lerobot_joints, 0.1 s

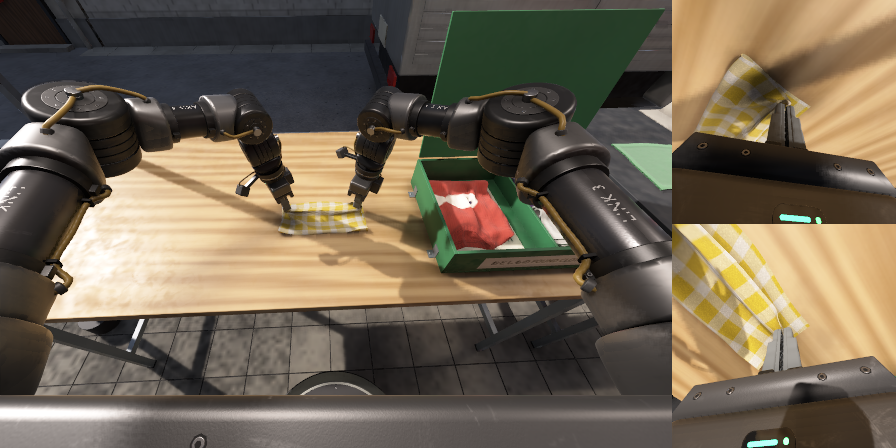R joints 92 5 -108 63 -67 11 86, 623 -64 835, 4 12 -99, 90 -43 -2, 2. L joints 93 17 -109 74 -66 9 89, 615 146 833, 4 -12 -99, 86 51 -3, 2. Torso joints 685. Base. Head 0 52. Camera 125 1 1374, 62 0 -79, 0 -100 0
{"right_j1.pos": 91.8, "right_j2.pos": 5.0, "right_j3.pos": -108.2, "right_j4.pos": 63.4, "right_j5.pos": -67.1, "right_j6.pos": 11.1, "right_j7.pos": 86.4, "right_grip.pos": 2, "left_j1.pos": 92.9, "left_j2.pos": 16.8, "left_j3.pos": -109.0, "left_j4.pos": 73.9, "left_j5.pos": -65.8, "left_j6.pos": 9.3, "left_j7.pos": 89.4, "left_grip.pos": 1, "t1.pos": 684.7, "forward.pos": 0.0, "left.pos": 0.0, "turn_left.pos": 0.0, "pan.pos": 0.0, "tilt.pos": 52.0}

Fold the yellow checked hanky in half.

{"right_j1.pos": 90.9, "right_j2.pos": 4.4, "right_j3.pos": -108.2, "right_j4.pos": 61.4, "right_j5.pos": -67.0, "right_j6.pos": 11.3, "right_j7.pos": 87.1, "right_grip.pos": 0, "left_j1.pos": 92.0, "left_j2.pos": 16.1, "left_j3.pos": -109.0, "left_j4.pos": 72.1, "left_j5.pos": -65.7, "left_j6.pos": 9.3, "left_j7.pos": 90.3, "left_grip.pos": 2, "t1.pos": 684.7, "forward.pos": -0.1, "left.pos": 0.0, "turn_left.pos": 0.0, "pan.pos": -0.1, "tilt.pos": 52.0}
